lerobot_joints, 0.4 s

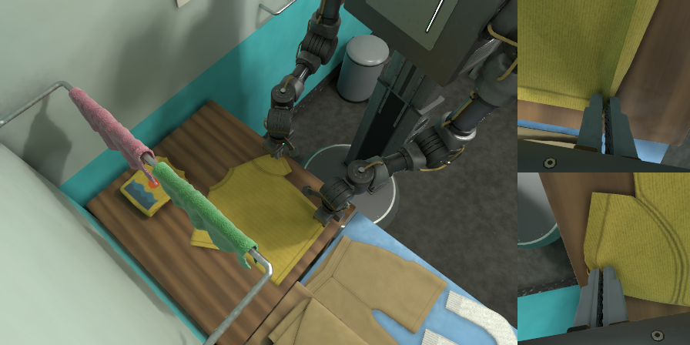R joints 3 0 -22 85 -25 -88 -56, 387 -111 786, 0 -1 -100, 98 21 -1, 2. L joints 1 -1 -17 86 17 -88 -78, 403 178 785, -1 0 -100, -98 -21 1, 5. Torso joints 930. Base. Camera 793 385 1882, -25 -39 -89, -82 58 -2
{"right_j1.pos": 3.1, "right_j2.pos": 0.1, "right_j3.pos": -21.8, "right_j4.pos": 84.7, "right_j5.pos": -24.7, "right_j6.pos": -87.7, "right_j7.pos": -55.8, "right_grip.pos": 2, "left_j1.pos": 0.9, "left_j2.pos": -1.0, "left_j3.pos": -16.7, "left_j4.pos": 86.4, "left_j5.pos": 16.9, "left_j6.pos": -87.9, "left_j7.pos": -78.3, "left_grip.pos": 5, "t1.pos": 929.9, "forward.pos": 0.0, "left.pos": 0.0, "turn_left.pos": 0.0}

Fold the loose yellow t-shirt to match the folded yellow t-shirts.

{"right_j1.pos": 2.6, "right_j2.pos": 0.3, "right_j3.pos": -21.7, "right_j4.pos": 85.4, "right_j5.pos": -24.8, "right_j6.pos": -87.9, "right_j7.pos": -55.8, "right_grip.pos": 5, "left_j1.pos": 0.5, "left_j2.pos": -0.9, "left_j3.pos": -17.0, "left_j4.pos": 86.8, "left_j5.pos": 16.9, "left_j6.pos": -88.0, "left_j7.pos": -78.1, "left_grip.pos": 6, "t1.pos": 930.0, "forward.pos": 0.1, "left.pos": 0.0, "turn_left.pos": 0.0}
